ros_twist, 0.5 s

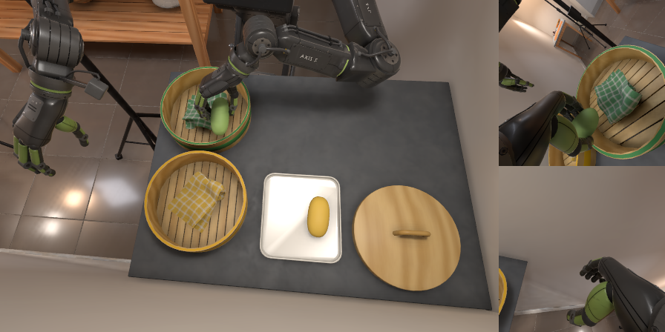R 691 -242 241, 23 -8 -97, 90 -35 25, 70, tips 15 4 124, 21 89 125, 4 89 125, -12 90 121, -27 91 109. L 465 12 127, 38 6 -92, -17 99 0, 43, tips 15 -18 124, 21 -76 125, 4 -76 126, -13 -75 121, -28 -73 109. Base. Camera 803 195 742, -31 -11 -94, -22 98 -4

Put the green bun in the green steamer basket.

right_twist: {linear: {x: 0.000, y: -0.002, z: 0.000}, angular: {x: 0.00, y: 0.00, z: 0.00}}
right_gripper: {position: 0.070}
right_thumb: {thumb_x: 0.000, thumb_y: 0.000, thumb_z: 0.000}
right_index: {index_x: 0.000, index_y: 0.000, index_z: 0.000}
right_middle: {middle_x: 0.000, middle_y: 0.000, middle_z: 0.000}
right_ring: {ring_x: 0.000, ring_y: 0.000, ring_z: 0.000}
right_little: {little_x: 0.000, little_y: 0.000, little_z: 0.000}
left_twist: {linear: {x: -0.114, y: -0.124, z: -0.005}, angular: {x: -0.01, y: 0.00, z: -0.01}}
left_gripper: {position: 0.028}
left_thumb: {thumb_x: 0.000, thumb_y: 0.000, thumb_z: 0.000}
left_index: {index_x: 0.000, index_y: 0.000, index_z: 0.000}
left_middle: {middle_x: 0.000, middle_y: 0.000, middle_z: 0.000}
left_ring: {ring_x: 0.000, ring_y: 0.000, ring_z: 0.000}
left_little: {little_x: 0.000, little_y: 0.000, little_z: 0.000}
cmd_vel: {linear: {x: 0.000, y: 0.000}, angular: {z: 0.000}}
